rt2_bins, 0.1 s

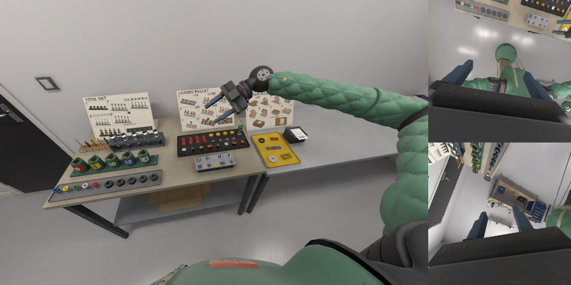R 593 -88 435, -13 86 -49, -74 -41 -53, 55. L 420 261 870, 0 0 -100, 0 -100 0, 110. Base. Head -10 45. Camera 141 -14 741, 69 -12 -71, -17 -98 0

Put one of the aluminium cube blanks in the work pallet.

0 127 128 111 111 116 142 128 128 128 128 128 128 128 0 128 128 128 128 128
